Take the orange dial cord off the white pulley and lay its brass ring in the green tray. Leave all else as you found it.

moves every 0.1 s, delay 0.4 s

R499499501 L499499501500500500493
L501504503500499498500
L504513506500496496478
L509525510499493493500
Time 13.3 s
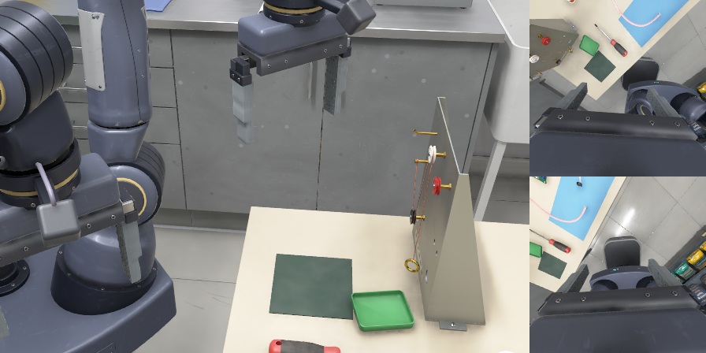C536 R458603341500600500416500445110e382552359 L509589395500600500416500445110e452551444

L515536515499490490482
L519543518499488488500
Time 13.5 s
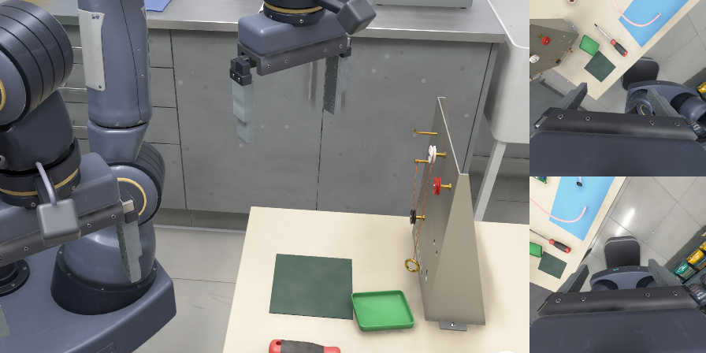C536 R458603341500600500416500445110e382552359 L510590396500600500417500445104e451551444

L521546520499486487483
L522546519499486486500e482501490
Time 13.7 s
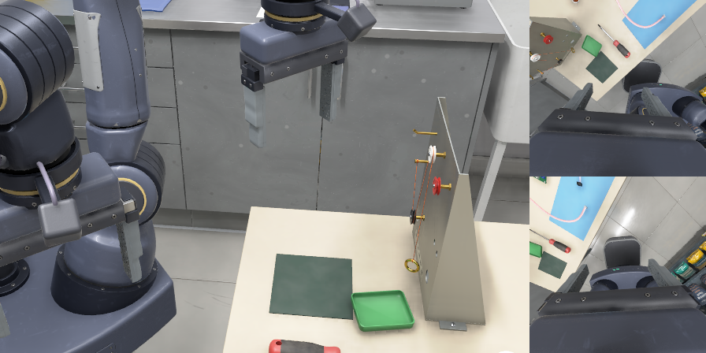C536 R458603341500600500416500445110e382552359 L512595397505600500419504441088e448551444

L523546519500487486483e488500488
L524545518500487486500e497499488
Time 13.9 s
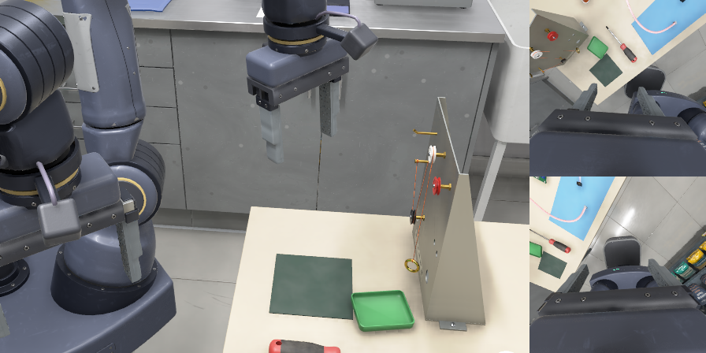C536 R458603341500600500416500445110e382552359 L516604401513599500425510434072e443551444

L525545518499487486491e505498488
L526546517499486486500e512497485
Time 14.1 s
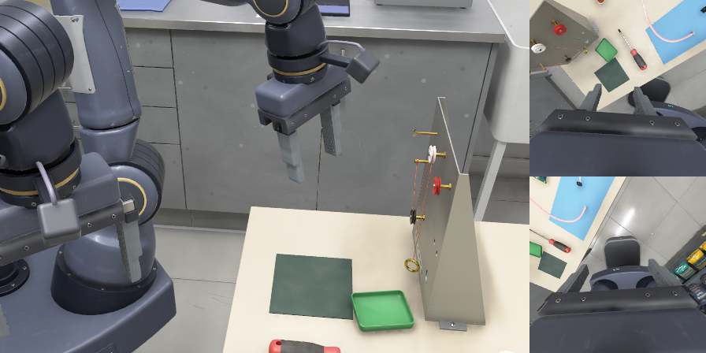C536 R458603341500600500416500445110e382553359 L521613405522598501433516427057e439551442

L527546517499486486500e521496482
R499500500 L528544515500487486500e530497480
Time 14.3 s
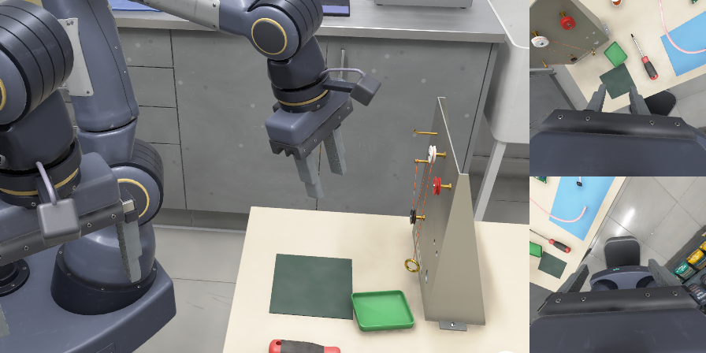C536 R458603341500600500416500445110e382553359 L526623409531595504442522422041e438551440

L527540514500488487500e538499485
L523534511499490489500e541501492
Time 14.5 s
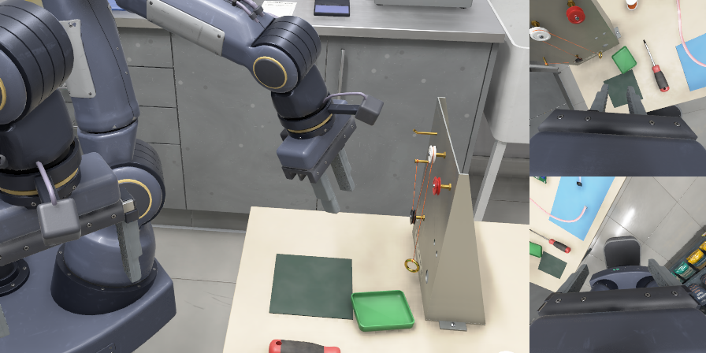C536 R458603341500600500416500445110e382552359 L531632412539592507452526416034e441550437

L517523506498493492500e532502498
L511515503499495495500e524502501
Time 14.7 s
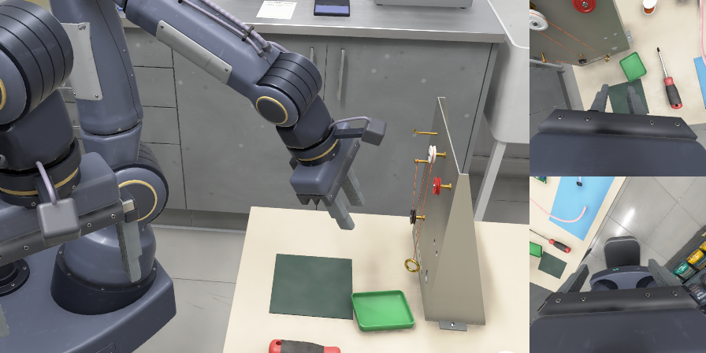C536 R458603341500600500416500445110e382552359 L537642415547588511463531412034e447549433

L508510502500496496500e520503504
L507510503500497497500e521503509
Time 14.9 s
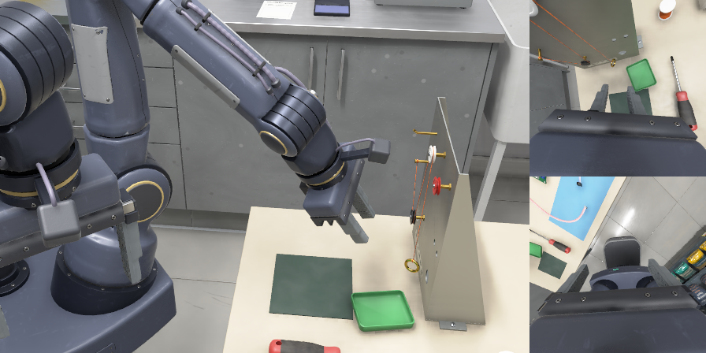C536 R458603341500600500416500445110e382552359 L542649418552584515472533410034e455549431

L507510503499497497500e524505517
L507508504499497497500e529509535
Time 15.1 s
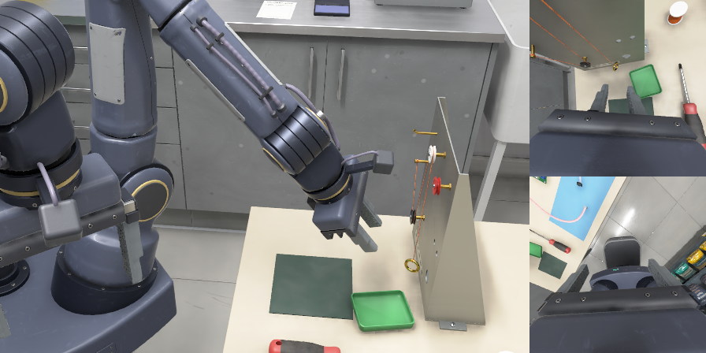C536 R458603341500600500416500445110e382553359 L545653419555582516477533409034e460550431

L507507505500497496500e541521563
L511511504500497495500e554537574
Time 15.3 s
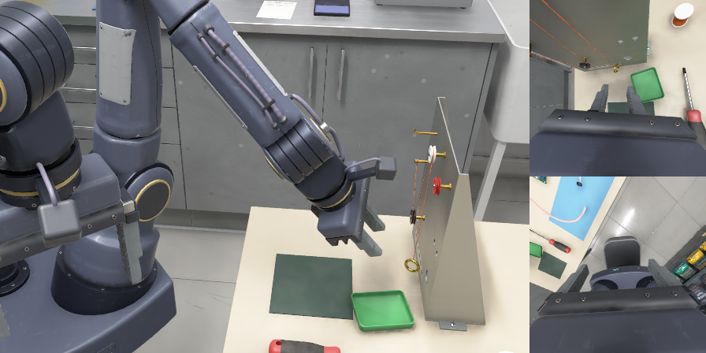C536 R458603341500600500416500445110e382553359 L546655419556581517480534408034e465551433

L519520504499496495500e563548562
L524525504499496496500e556546538
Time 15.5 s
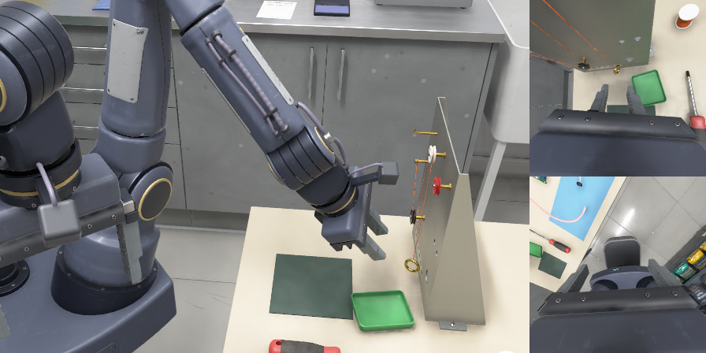C536 R458603340500600500416500445110e382552359 L548657420557580518482534407034e470552439

L521522503
L516516502501499499500
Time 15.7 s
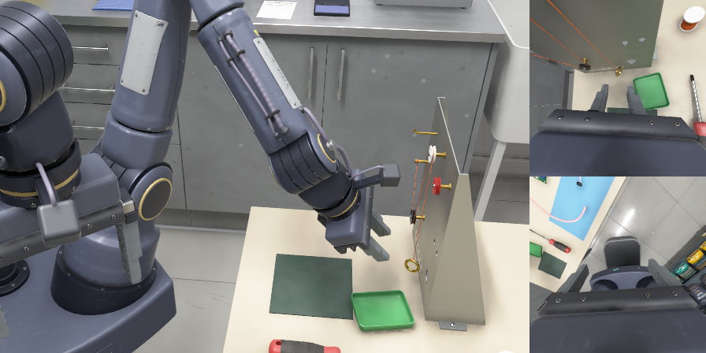C536 R458603341500600500416500445110e382552359 L550659421559578519485534407034e480559454

L513510502
L509507502
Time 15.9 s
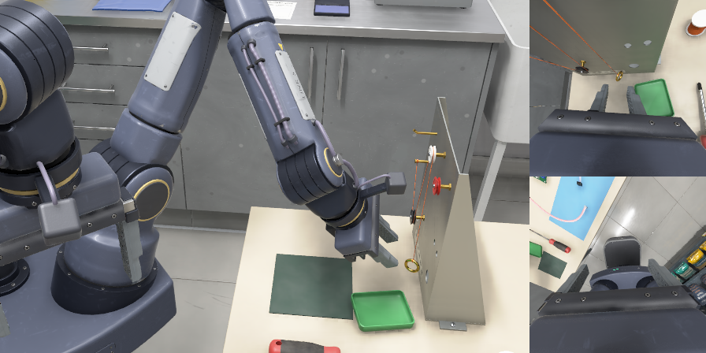C536 R458603341500600500416500445110e382552359 L555664422561577520489533406034e492569463

L505504502
hold
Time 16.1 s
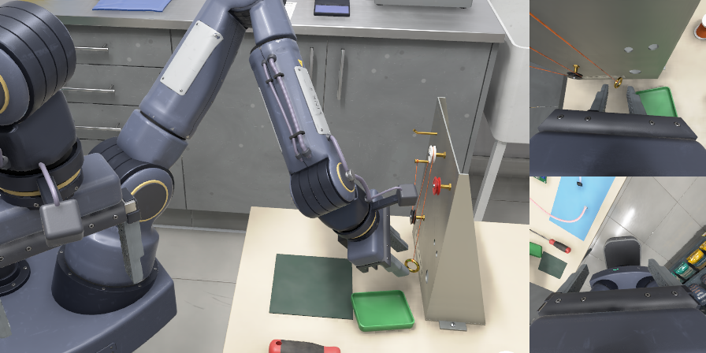C536 R458603341500600500416500445110e382552359 L559668422561576521490534406034e498574465

hold
hold
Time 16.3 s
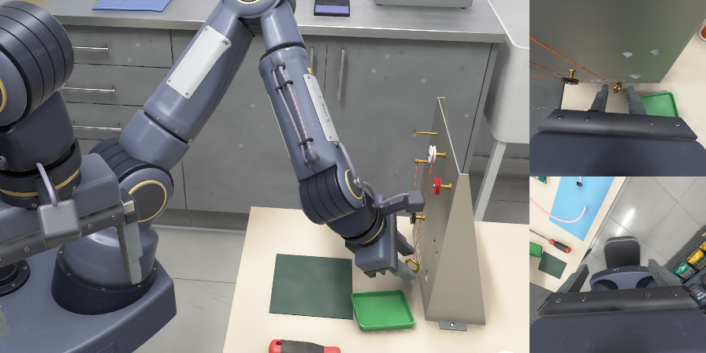C536 R458603341500600500416500445110e382552359 L561670422561576522490534407034e501577466

hold
L498498500
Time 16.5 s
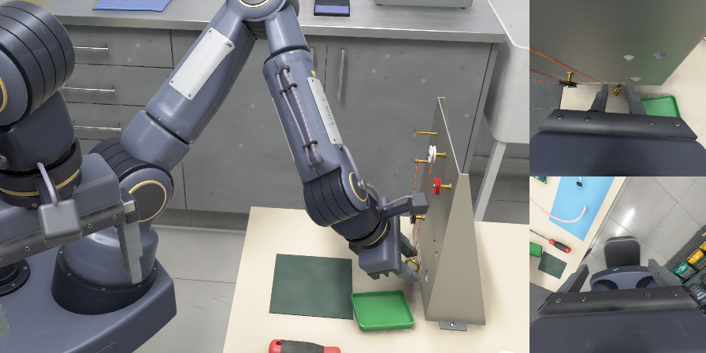C536 R458603341500600500416500445110e382552359 L562670422561576522490534407034e501577466

L497498500
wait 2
L499499501
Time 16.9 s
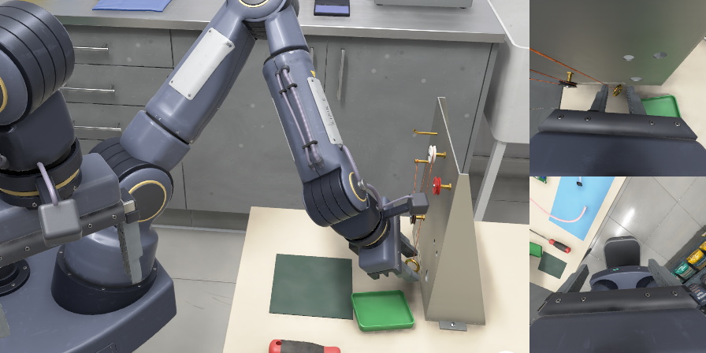C536 R458603341500600500416500445110e382552359 L562670422561576522490534407034e501577466

hold
L499498501500500499467
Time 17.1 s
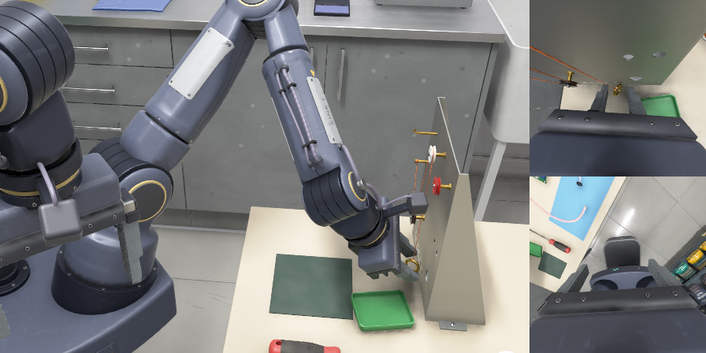C536 R458603341500600500416500445110e382552359 L561670422561576522490534407034e501577466

hold
hold
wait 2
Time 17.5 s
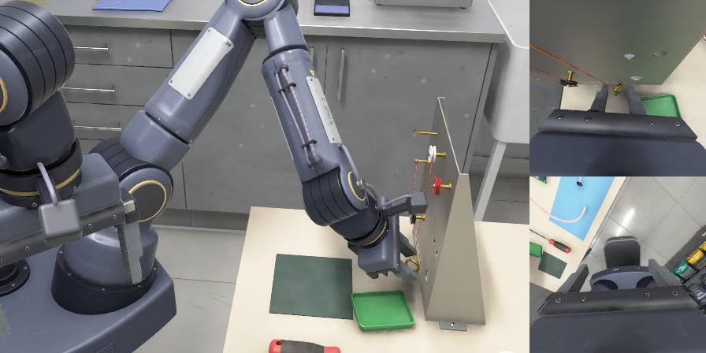C536 R458603341500600500416500445110e382552359 L562670422561576522490534407034e501576466

hold
hold
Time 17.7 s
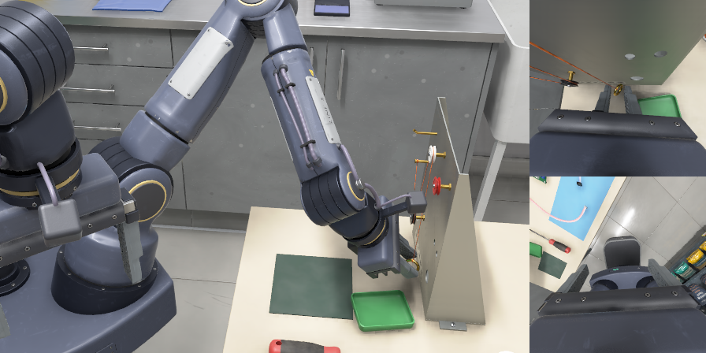C536 R458603341500600500416500445110e382552359 L561670423562576522490534407009e501576466

hold
L491492501
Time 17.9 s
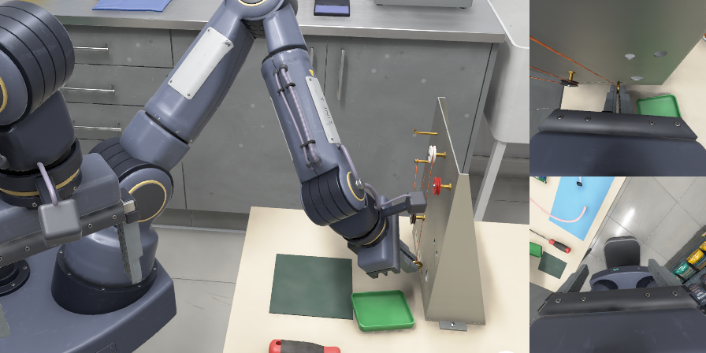C536 R458603341500600500416500445110e382552359 L561670422562576522490534407004e501576466

L484484501
L482479502
L485481502500501501500e472476490
L487481502e469476487
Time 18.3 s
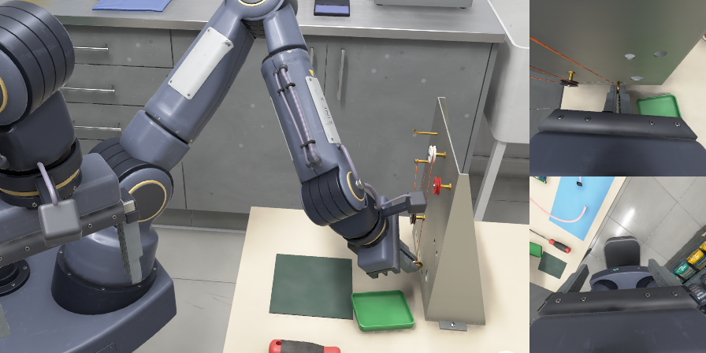C536 R458603341500600500416500445110e382552359 L561669423562576522490534407004e499575465

L486481502500501501500e462470475
L486482502500501501500e452463448
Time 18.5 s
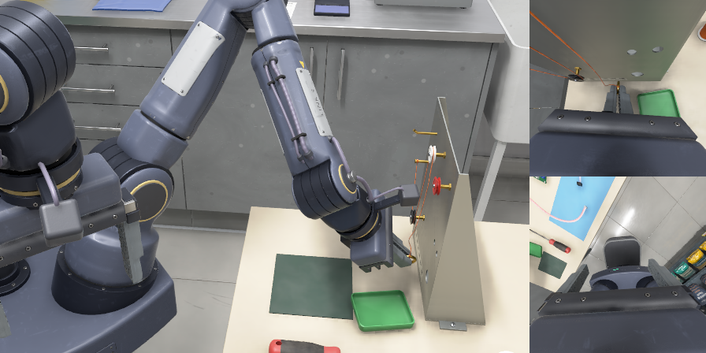C536 R458603341500600500416500445110e382552359 L557665423562576522490534407004e494570463

L486484501501501503500e445462421
L489483500501501502500e446474417
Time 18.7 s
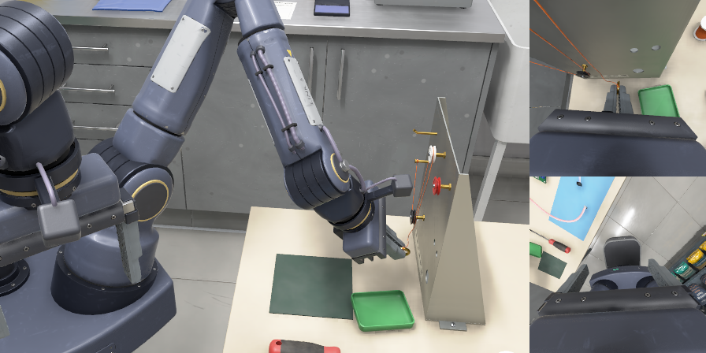C536 R458603341500600500416500445110e382552359 L555661423561576521489534407004e487565461

L492480500500501500500e457488448
L493479501499502500500e468495481
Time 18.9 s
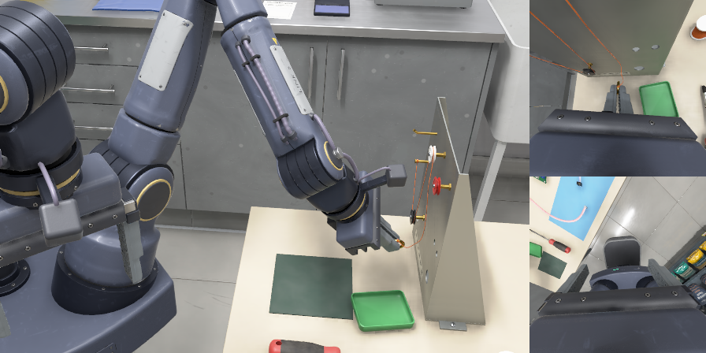C536 R458603341500600500416500445110e382552359 L552658424561577521489534407004e478557452

L492481502e475496497
L491481502500501501500e477498500
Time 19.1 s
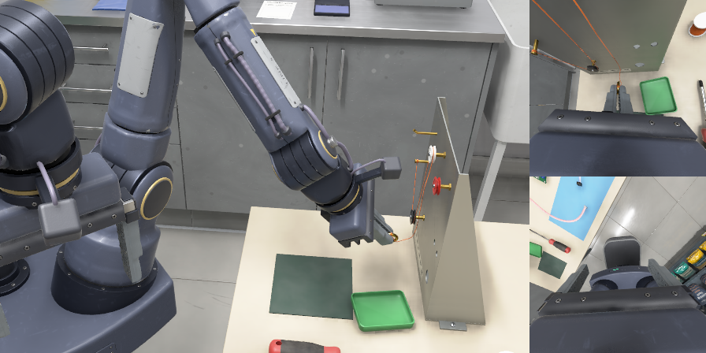C536 R458603340500600500416500445110e382553359 L549655424559578521487535407004e467551433

L488472503501502502500e468499502
L484457504501503503500e455500509
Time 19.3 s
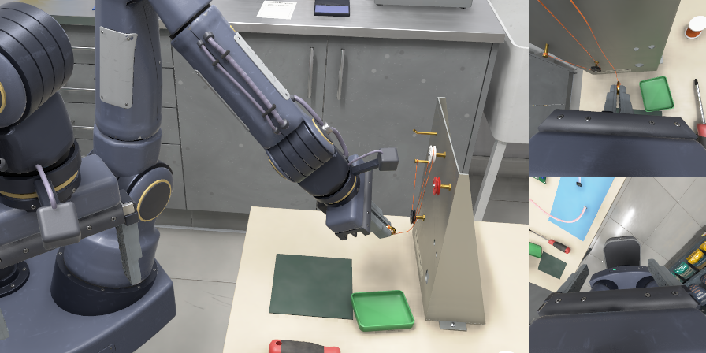C536 R458603340500600500416500445110e382553359 L548651424560578520486535407004e460550429

L482446505501504504500e453503518
L482443505500504504500e458505521
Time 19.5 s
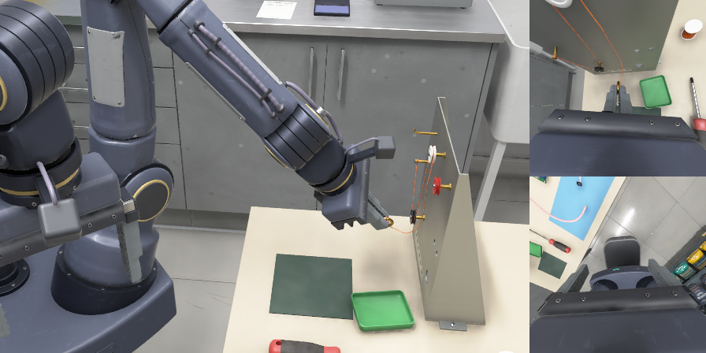C536 R458603341500600500416500445110e382552359 L547647424560578519485534407004e455549428

L485442506501505504500e466506519
L487442507501504504500
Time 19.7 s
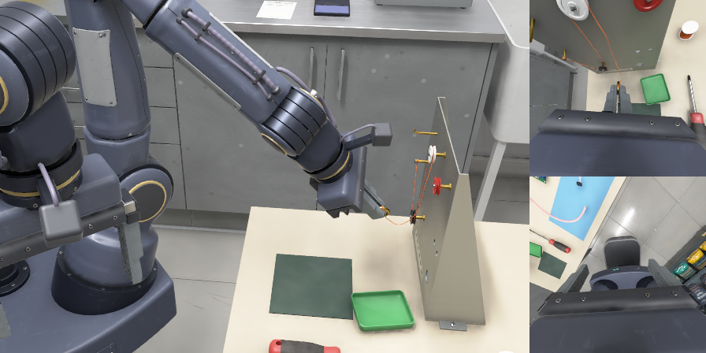C536 R458603341500600500416500445110e382552359 L544639425559579519483535408004e446549430

L488443509501504505500
L490442511501504505500
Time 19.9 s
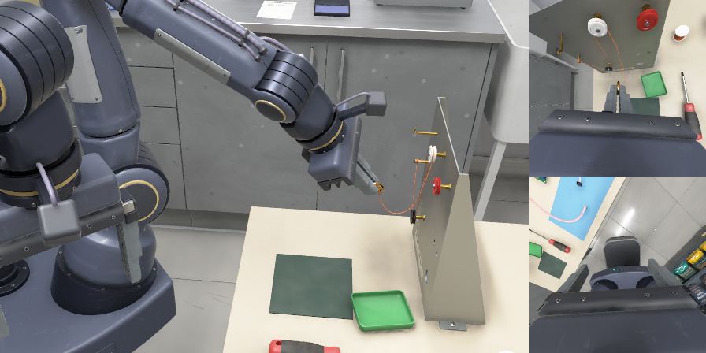C536 R458603341500600500416500445110e382552359 L540628426557580517479534408004e437550434

L491443513502504504500
L493449514502503503500
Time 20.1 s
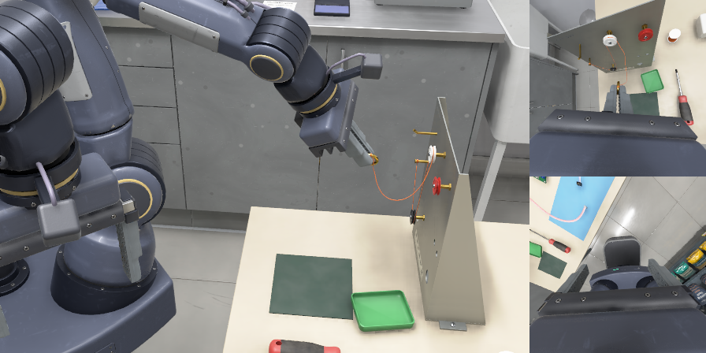C536 R458603341500600500416500445110e382552359 L538616427556582515475534409004e431552438

L494458513501503503500
L496469512501502503500
